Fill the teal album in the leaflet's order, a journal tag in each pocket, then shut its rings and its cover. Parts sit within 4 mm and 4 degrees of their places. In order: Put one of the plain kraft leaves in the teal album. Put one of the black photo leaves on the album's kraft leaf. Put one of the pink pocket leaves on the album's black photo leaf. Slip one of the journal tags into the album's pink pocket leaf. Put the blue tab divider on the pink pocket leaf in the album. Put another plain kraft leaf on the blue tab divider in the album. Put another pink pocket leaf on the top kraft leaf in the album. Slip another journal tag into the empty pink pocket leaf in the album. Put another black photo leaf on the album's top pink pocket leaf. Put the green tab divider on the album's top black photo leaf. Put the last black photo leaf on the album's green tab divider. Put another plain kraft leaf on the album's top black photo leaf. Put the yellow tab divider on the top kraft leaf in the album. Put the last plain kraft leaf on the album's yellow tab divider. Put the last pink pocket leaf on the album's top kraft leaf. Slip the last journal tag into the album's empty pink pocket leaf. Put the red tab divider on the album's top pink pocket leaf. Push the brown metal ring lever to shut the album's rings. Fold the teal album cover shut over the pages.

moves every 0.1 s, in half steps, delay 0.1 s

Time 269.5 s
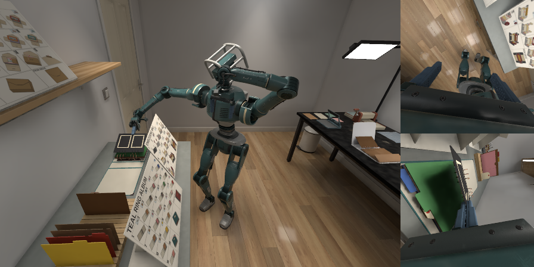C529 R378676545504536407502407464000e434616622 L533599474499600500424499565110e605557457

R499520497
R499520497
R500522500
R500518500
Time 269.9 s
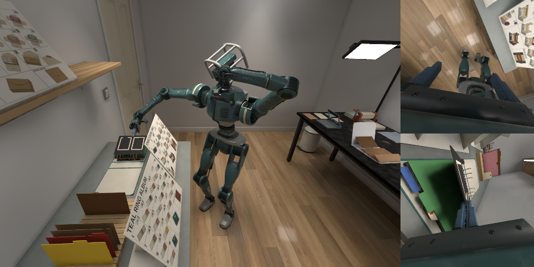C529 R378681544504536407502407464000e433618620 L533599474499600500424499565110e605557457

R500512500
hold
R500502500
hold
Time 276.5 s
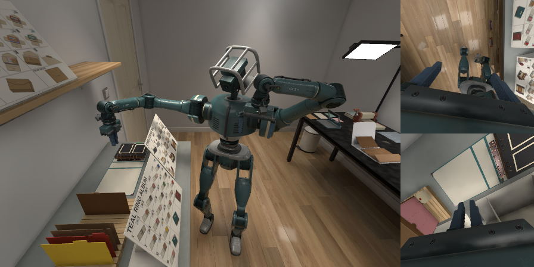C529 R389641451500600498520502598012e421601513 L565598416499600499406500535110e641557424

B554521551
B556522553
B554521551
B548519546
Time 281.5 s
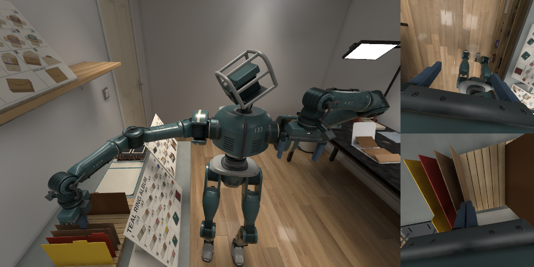C529 R399662354500600499494501600000e431606422 L591599380499600499401499510110e660557408

R500490500
R500476500
R500460500
R502442499500500502500
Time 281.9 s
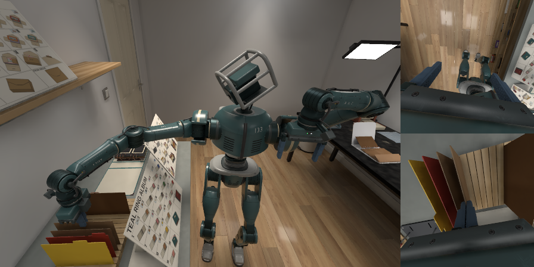C529 R399657354500600499494501600000e432604422 L591599380499600499401499510110e660557408

R504426499501500506500
R506412499500500518500
R508402500498500534500
R512396503497500547500
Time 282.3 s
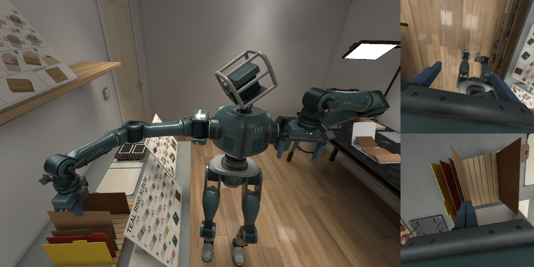C529 R400639354486599498494501600000e431597425 L591599380499600500401500510110e660557408

R516394502497500555500e498458526
R518392500498500559500
R519390498498500559500
R519392498498500559500
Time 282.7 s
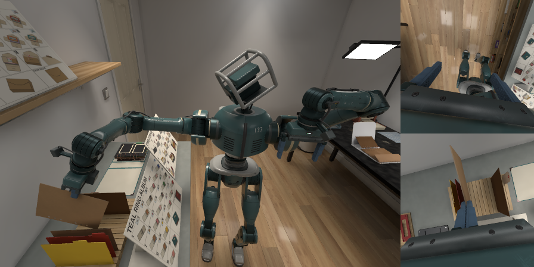C529 R404615354446584496494501600000e431589429 L591599380499600499401500510110e660557408

R518396500497502557500
R516410502497502547500
R512436501498500533500
R506464499500500518500
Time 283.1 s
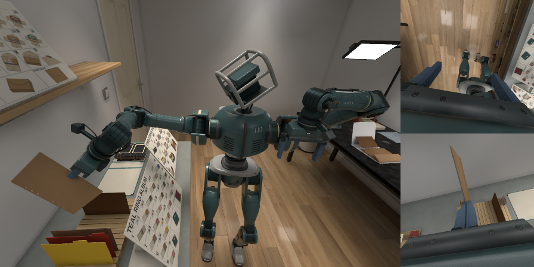C529 R408596354420560494494502600000e434583428 L591599380499600499401499510110e660557408

R502486500500500508500
hold
hold
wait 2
B496499496
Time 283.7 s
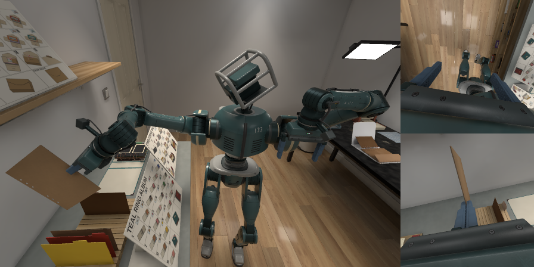C529 R408594354418557494494502600000e434583428 L591599380499600499401499510110e660557408

B486495484
B472491467
B460487452
B450485441
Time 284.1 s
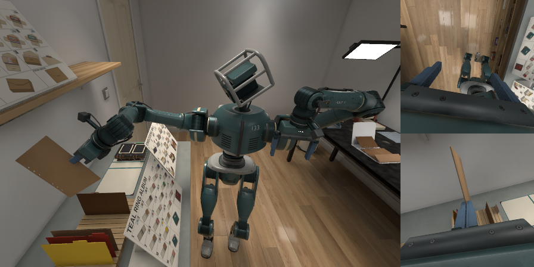C529 R397595378418557502503501600000e429583450 L581599388499600500402499519110e653557410

B445484435
R502498500 B444484435
B449485440
B457487449
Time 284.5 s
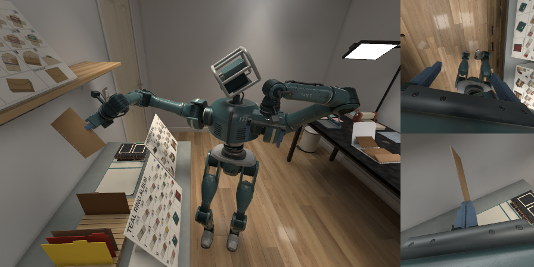C529 R380594436420558517522502598000e426583499 L563598410499600500407500537110e638557418

B469491463
B484495480
B494497491
B493494488
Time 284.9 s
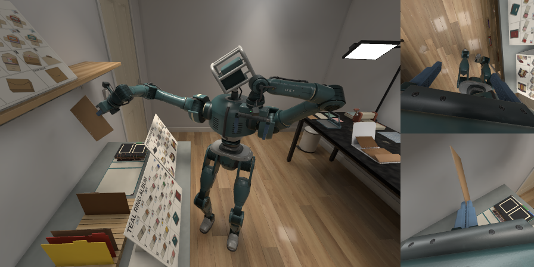C529 R377594459421557523529502596000e427583519 L558598419499600499410500544110e632557421

B483487476
B473479462
B465473452
B460470445
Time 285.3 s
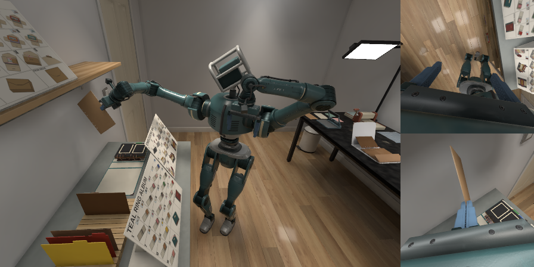C529 R371594490424557531539502592000e427583544 L546598432499600500415499553110e621557427

B458469443
B459470444
B462472448
B468477455
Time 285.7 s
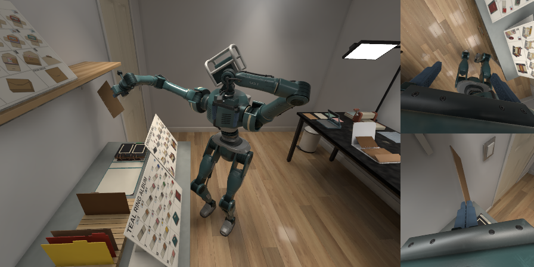C529 R368594543430558543554502584000e432583587 L531598457499600500425500567110e603557439

B476482465
B485488477
B494495491
hold
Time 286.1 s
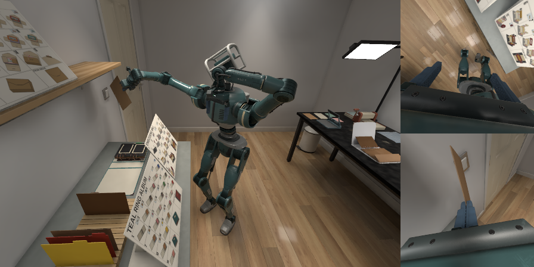C529 R369594567434558548560502580000e437583605 L526598468499600500431500572110e597557445

hold
hold
hold
hold
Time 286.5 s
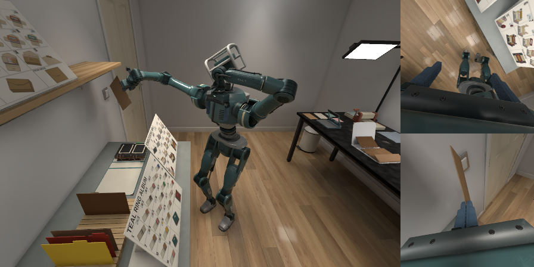C529 R369594565434557548560502580000e437583605 L526599467499600500430500572110e597557444

hold
hold
E507500
E530500
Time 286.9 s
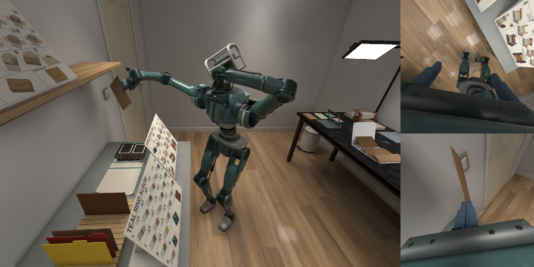C529 R369594565434557548560502580000e437583605 L526599467499600500430499572110e597557445

E562500
E596499
E621499
E634499
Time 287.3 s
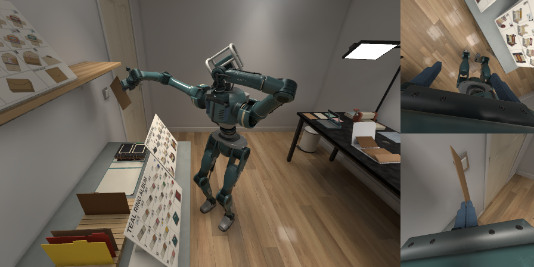C529 R369594565434557548560502580000e437583605 L526599467499600500430499572110e597557445

E632499
E614499
E583499
hold
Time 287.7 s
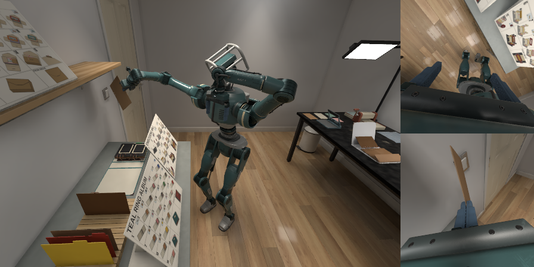C529 R369594565434557548560502580000e437583605 L526599467499600500430499572110e597557445

hold
hold
hold
hold
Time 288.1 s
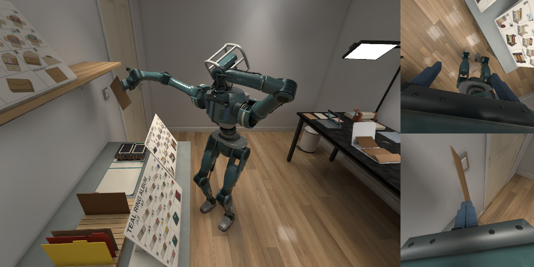C529 R369594565434557548560502580000e437583605 L526599467499600500430499572110e597557445

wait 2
R501506498490502502500
R502516496479506505500
R501528494464510509500
R501536489450512510500
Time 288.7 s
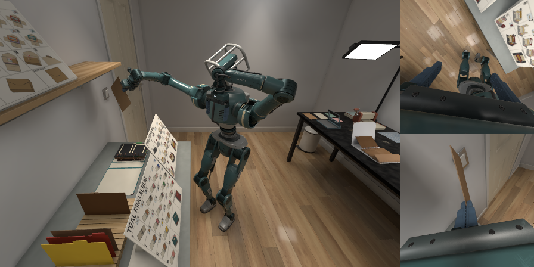C529 R369598565433562542562516576000e437585607 L526599467499600500430499572110e597557445

R502542487442516509500
R502544487438518507500
R502544487437520504500
R504544488438522502500
